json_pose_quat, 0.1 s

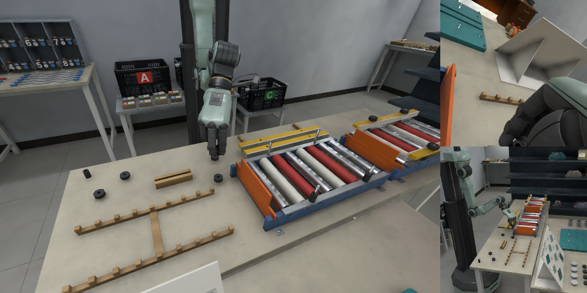R 551 82 142, 5 -2 -100, 98 -20 5, 5, tips 19 43 148, 31 65 150, 8 70 149, -13 52 68. Base. Camera 1017 83 487, -81 0 -59, -1 100 2
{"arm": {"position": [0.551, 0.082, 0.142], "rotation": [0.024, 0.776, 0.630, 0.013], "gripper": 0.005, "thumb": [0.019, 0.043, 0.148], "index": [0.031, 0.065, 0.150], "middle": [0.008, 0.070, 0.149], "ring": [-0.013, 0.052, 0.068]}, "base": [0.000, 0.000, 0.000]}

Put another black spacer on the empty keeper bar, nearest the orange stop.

{"arm": {"position": [0.525, 0.141, 0.147], "rotation": [0.017, 0.765, 0.644, 0.013], "gripper": 0.000, "thumb": [0.020, 0.055, 0.145], "index": [0.029, 0.058, 0.147], "middle": [0.007, 0.064, 0.147]}}
